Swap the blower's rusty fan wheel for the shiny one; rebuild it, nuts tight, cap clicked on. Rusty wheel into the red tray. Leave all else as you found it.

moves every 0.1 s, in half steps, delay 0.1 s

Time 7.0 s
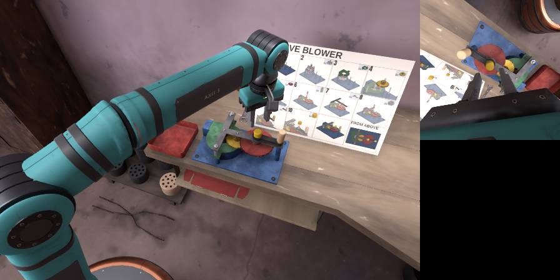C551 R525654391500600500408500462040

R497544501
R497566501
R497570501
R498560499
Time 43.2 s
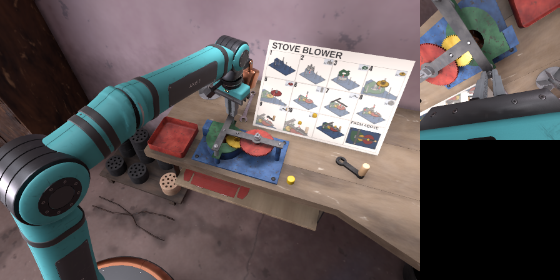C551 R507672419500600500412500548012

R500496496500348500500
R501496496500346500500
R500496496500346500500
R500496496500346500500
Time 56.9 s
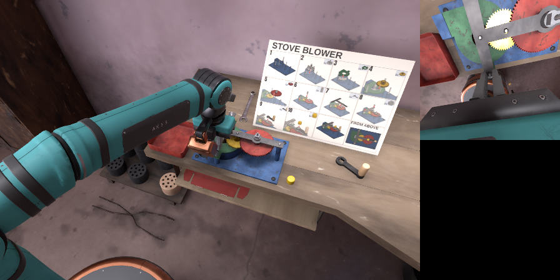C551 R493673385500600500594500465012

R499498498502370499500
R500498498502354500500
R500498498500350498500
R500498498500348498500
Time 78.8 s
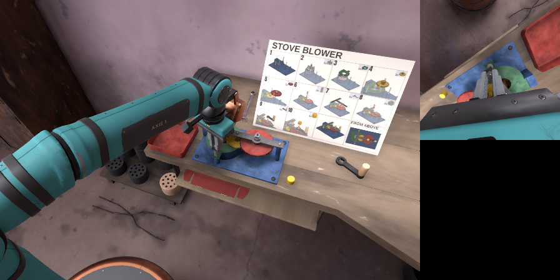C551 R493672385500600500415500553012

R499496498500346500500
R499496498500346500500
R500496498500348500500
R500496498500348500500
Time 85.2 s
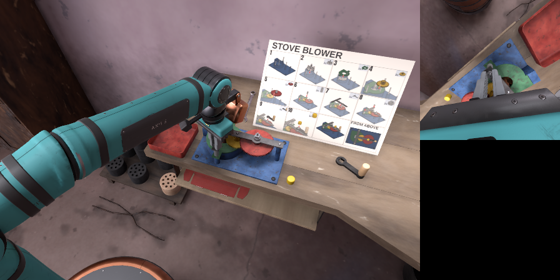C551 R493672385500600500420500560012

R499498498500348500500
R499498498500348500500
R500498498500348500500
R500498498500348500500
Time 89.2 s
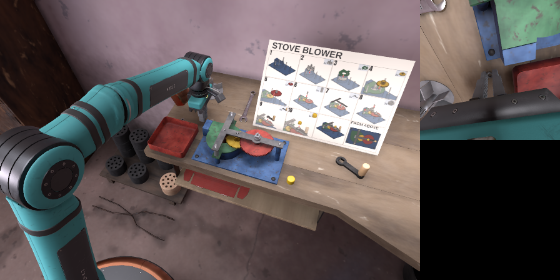C551 R481693434500600500462500407012

hold
hold
hold
hold
R499500498500500500512
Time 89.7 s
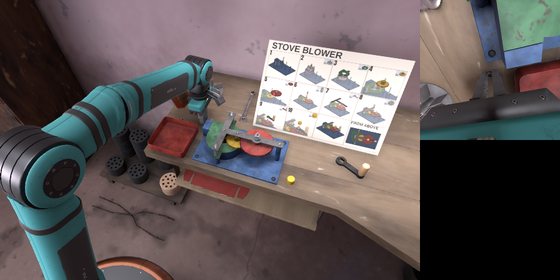C551 R481695434500600500462500408012

hold
hold
hold
R499482498
R501456497
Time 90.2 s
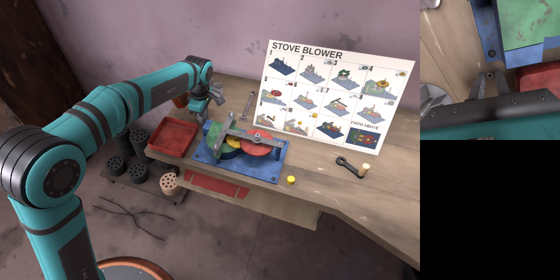C551 R481695434500600500462500408024

R505420491
R516392481
R531380464500500500514
R546384444
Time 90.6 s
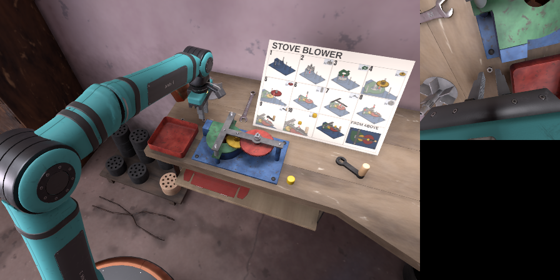C551 R482682432500600500462500407024

R562402425
R577424408
R586446398
R592468391
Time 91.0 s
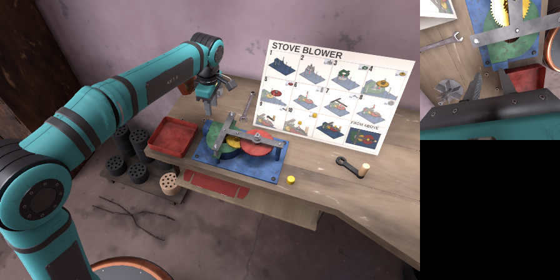C551 R493669420500600500462500407038

R593486389
R593502389
R585516401
R570526417
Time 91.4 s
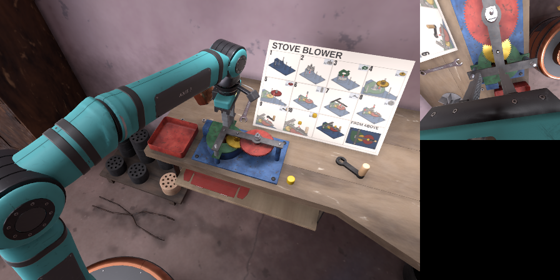C551 R507668403500600500462500407038

R548532442
R527534465
R511526485
R503518492
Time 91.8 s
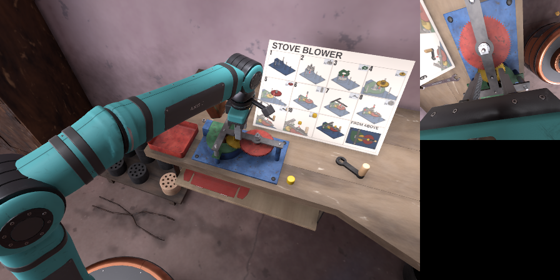C551 R513673396500600500462500407038

hold
R499500498
R498498501500500500462
hold
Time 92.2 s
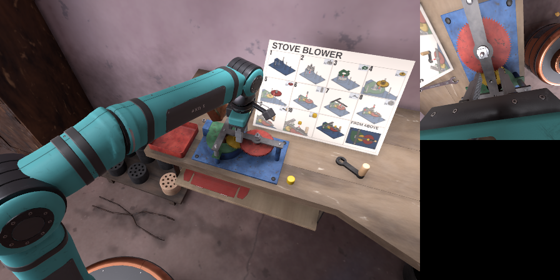C551 R514675396500600500462500408033

hold
hold
R499498498
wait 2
R499482498
R499466498
R497442499
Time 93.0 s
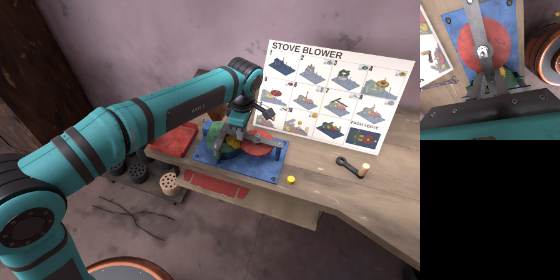C551 R514674396500600500462500407021

R494428502
R479432524
R460446551
R437468580
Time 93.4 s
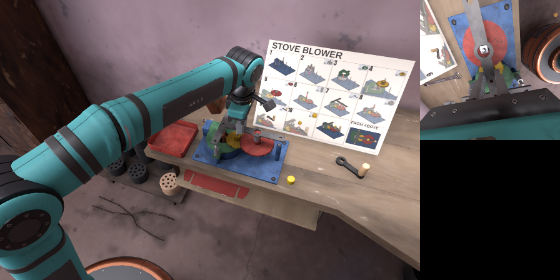C551 R512664398500600500462500408021

R421486602
R410498613
R406506619
R406516619
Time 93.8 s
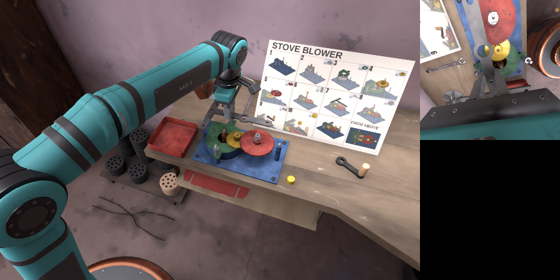C551 R503662410500600499462500408021

R406526619
R407534616
R409542615
R413554609
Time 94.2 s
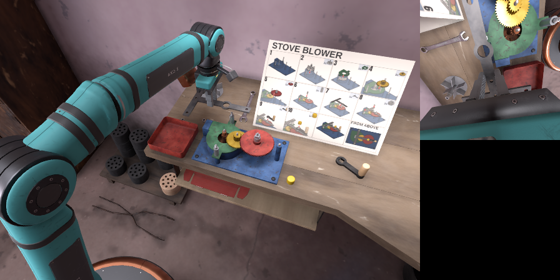C551 R487667431500600499462500408021

R418566605
R425584596
R435600583
R451604559
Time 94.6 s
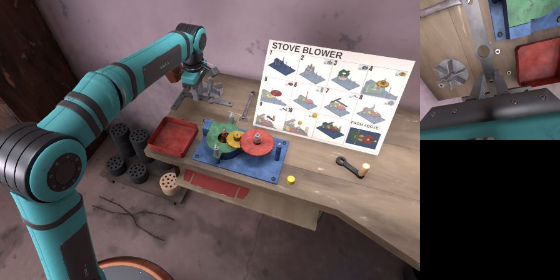C551 R475677447500600499462499408021

R469600536
R483578518
R493558505
R498532501
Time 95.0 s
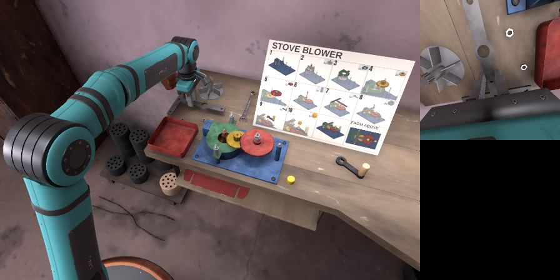C551 R470691453500600499462500408021

hold
hold
hold
R501500497500500500517
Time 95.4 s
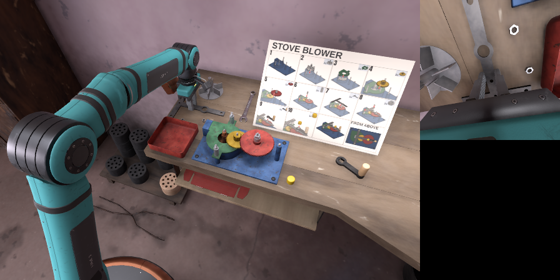C551 R469696454500600500462500407021

hold
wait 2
R501496497
R500478496
R501456487
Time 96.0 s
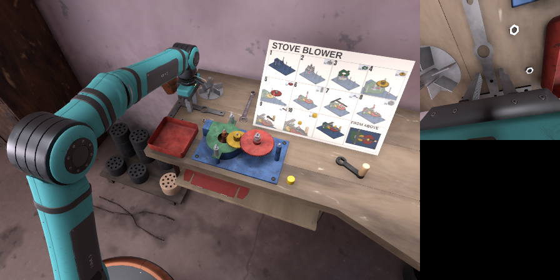C551 R469696454500600500462500407038

R499430460
R498416427500500500492
R501412398
R505414381
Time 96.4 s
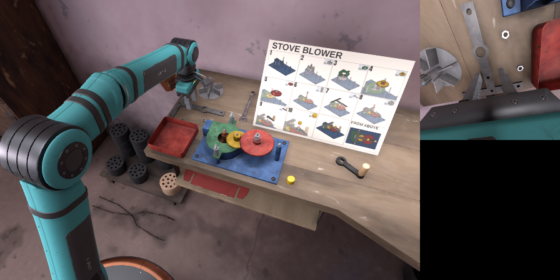C551 R469686448500600500462500407030

R512418372
R517424368
R527428364
R534434365
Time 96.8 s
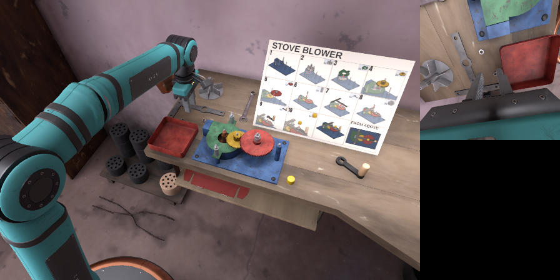C551 R471674429500600500462500407030

R542442364
R551450365
R560462366
R569476368
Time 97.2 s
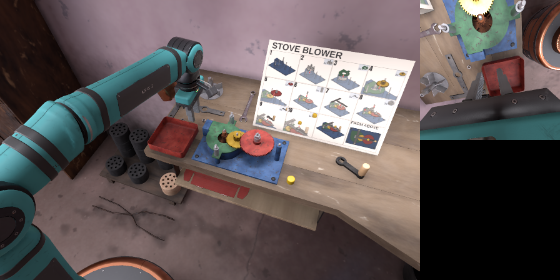C551 R478665408500600500462500407030

R575506377
R574534390
R559562416
R542574444
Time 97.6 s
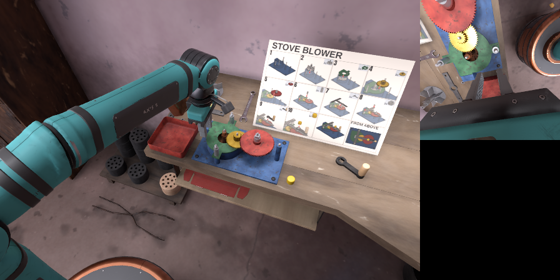C551 R488666390500600500462500407030

R522570469
R511554485
R502532495
hold
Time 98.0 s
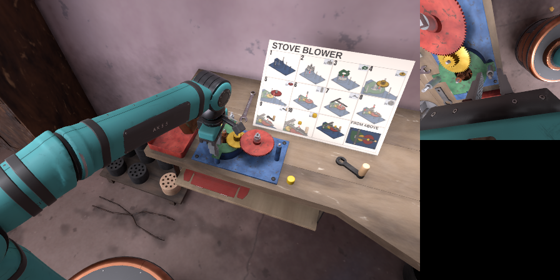C551 R493677385500600500462500407030

hold
R499500498500500500479
hold
hold
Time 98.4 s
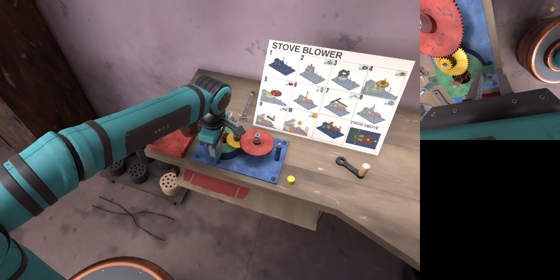C551 R493678385500600500462500407016

hold
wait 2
R500486500
R500474500
R497452499
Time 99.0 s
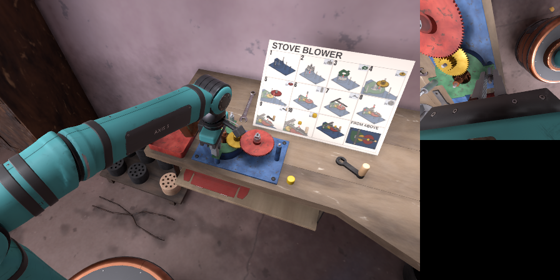C551 R493677385500600500462500407015

R497436499
R497424499
R500424504
R505438528
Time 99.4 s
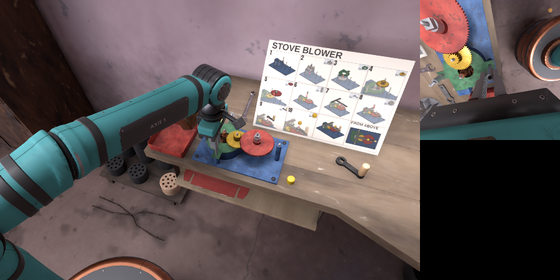C551 R493667385500600500462500407015

R512458560
R518484596
R523504620
R524522633
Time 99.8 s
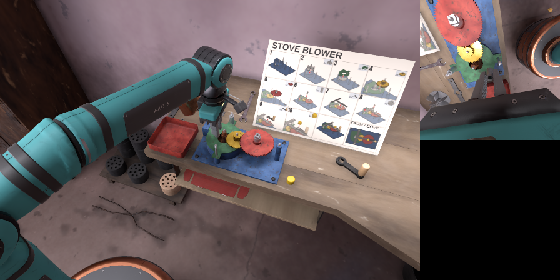C551 R494662394500600499462499408015

R523536635
R524550633
R522562627
R521580615
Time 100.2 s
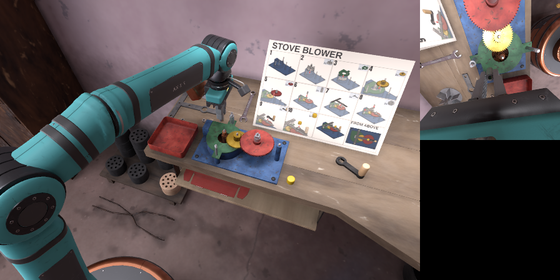C551 R499669417500600499462499408015

R518592601
R513596573
R508590546
R505572522
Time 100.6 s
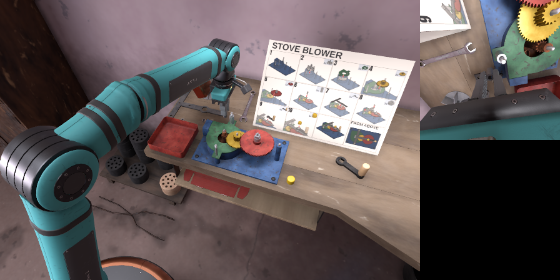C551 R501684431500600499462499408015

R501550508
R501530502502500499500
hold
hold
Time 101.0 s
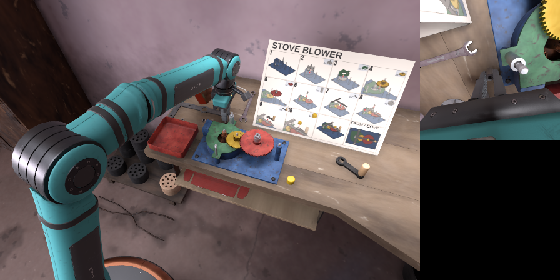C551 R502691432500600500462500407015

hold
hold
hold
R499500498500500500515
hold
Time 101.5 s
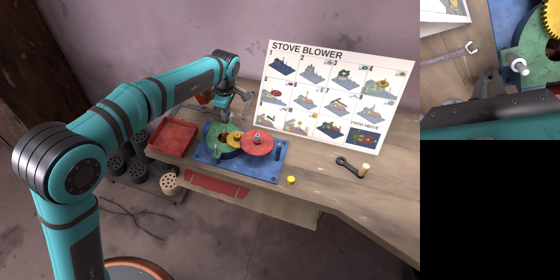C551 R502691432500600500462500407028

hold
hold
R499492498
R499472498
R499444498
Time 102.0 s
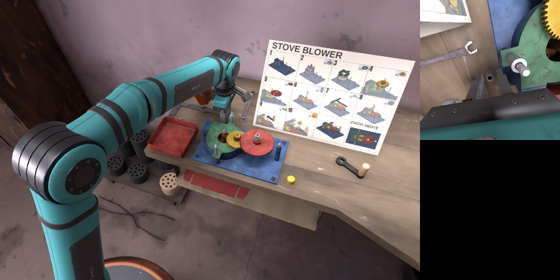C551 R502690432500600500462500407030

R501412493
R505388485
R512382465
R519392447
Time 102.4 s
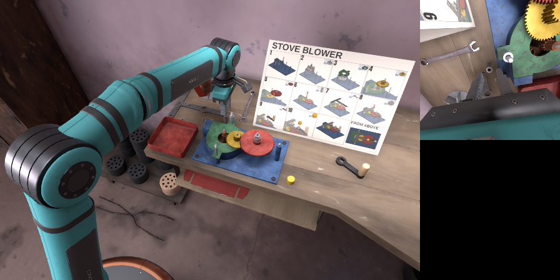C551 R502676430500600500462500407030

R524436432
R525486429
R519532447
R511552469
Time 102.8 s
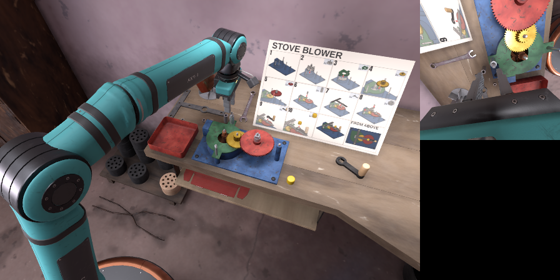C551 R506670421500600500462500407030

R505552485
R500542496
R498526496
hold
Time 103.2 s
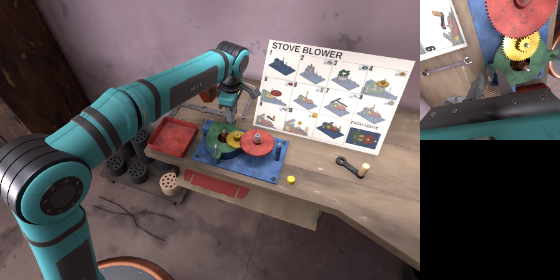C551 R507677419500600500462500407030

hold
R499500498500500500479
hold
hold
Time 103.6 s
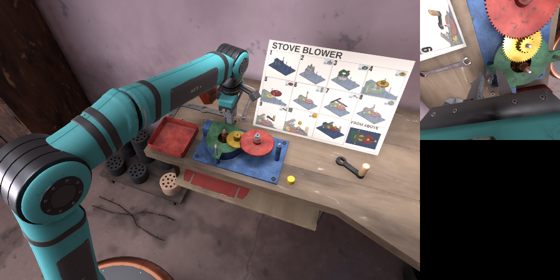C551 R507678419500600500462500407015

hold
R498498501
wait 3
R499488498
R499474498
R499454498
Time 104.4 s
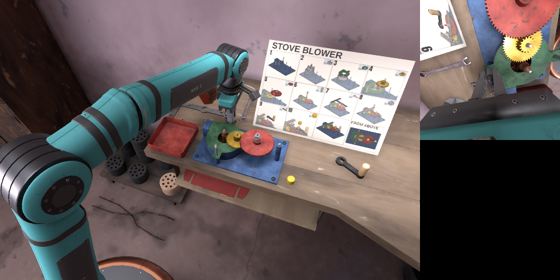C551 R507678419500600500462500407015

R499436498
R499426498
R501424502
R505442522
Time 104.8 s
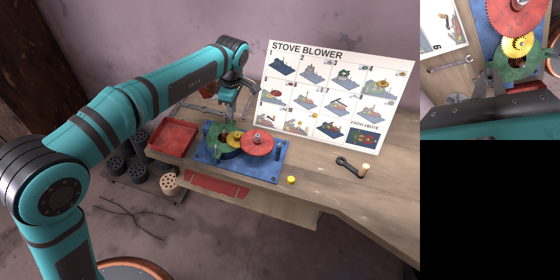C551 R507669419500600500462500407015

R511470547
R517516573
R521558589
R521592589
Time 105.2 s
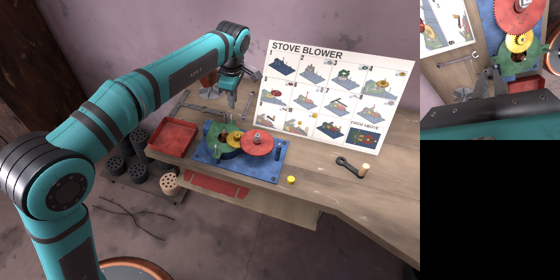C551 R508664425500600500462500408015

R519610583
R513610564
R509598544
R505576522
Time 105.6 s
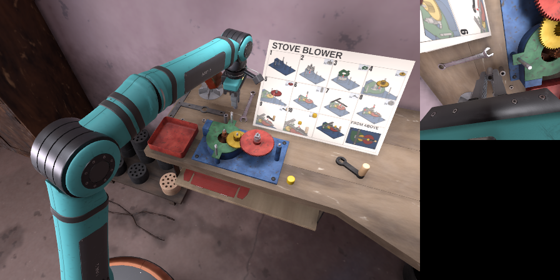C551 R511682439500600499462499408015

R501554508
hold
R500514500
hold
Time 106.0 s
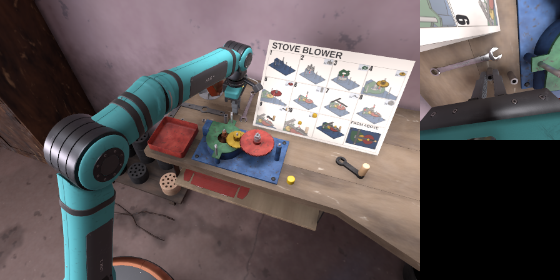C551 R512690441500600500462500407015

hold
hold
hold
R499500498500500500515
hold
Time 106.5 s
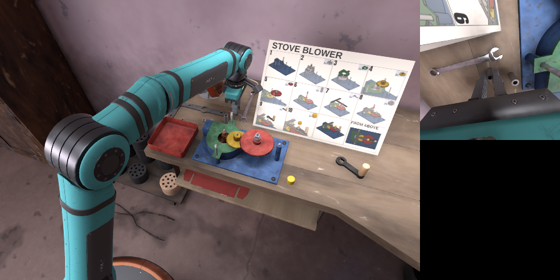C551 R512691441500600500462500407016

hold
hold
R499492498
R499470498
R500446494
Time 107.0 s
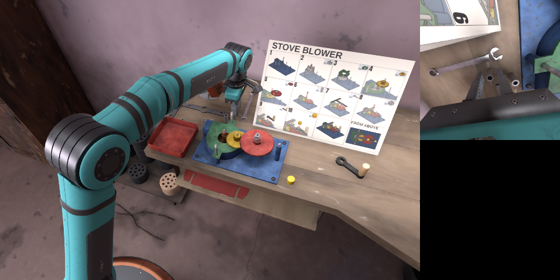C551 R512691441500600500462500407030

R506420472
R514406445
R524404415
R528406394
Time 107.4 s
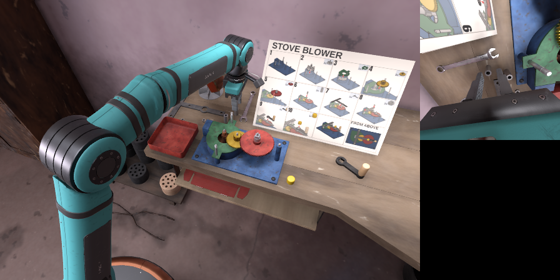C551 R513680436500600500462500407030

R531416381
R532422372
R534432367
R535442363
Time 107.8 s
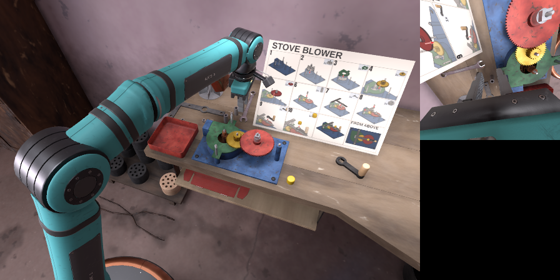C551 R518667419500600500462500407030

R537462362
R534486367
R528520394
R518546428
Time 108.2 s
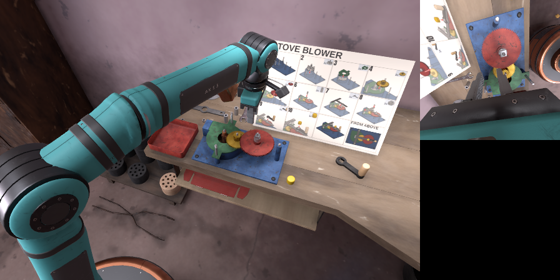C551 R523662398500600500462500407030

R508556460
R503548481
R499530492
hold
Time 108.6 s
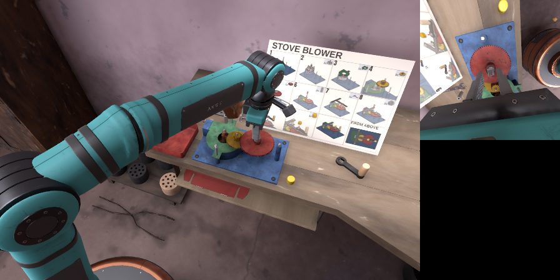C551 R525670391500600500462500407030

hold
R498498501502500499478
hold
hold
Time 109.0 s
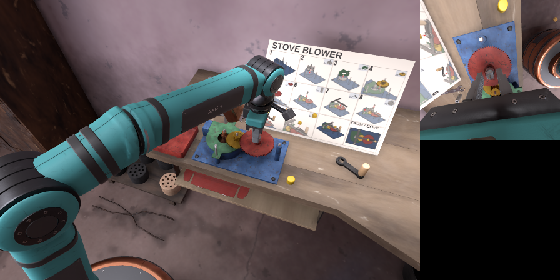C551 R525671391500600500462500407014

R497496499500500500500
hold
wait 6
R498484501
R498472501
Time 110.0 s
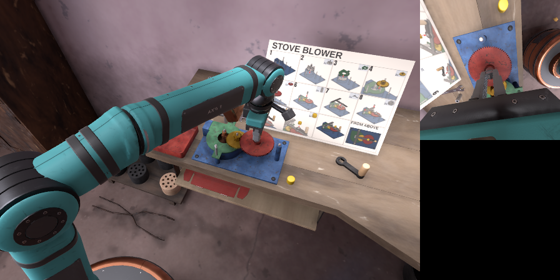C551 R525671391500600500462500407014

R498450501
R497434499
R497422499
R501416497
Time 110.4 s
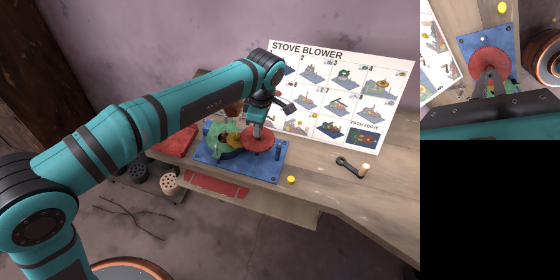C551 R525663391500600500462500407014

R520426485
R544442469
R575470450
R598496434
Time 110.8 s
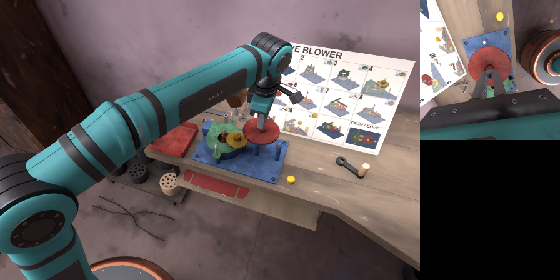C551 R530654388500600500462500407014

R614516425
R619530421
R621538420
R618544419
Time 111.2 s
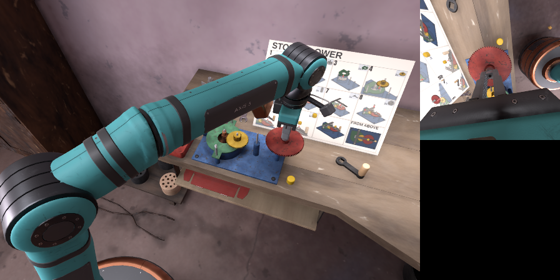C551 R548658377499600500462500407014

R616550420
R615554421
R613558423
R612562426
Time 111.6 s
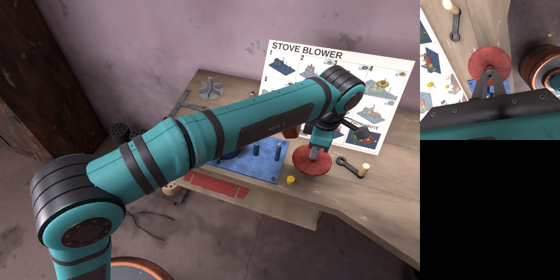C551 R566667365499600500462500407014

R607570428
R602576432
R583576444
R562572457
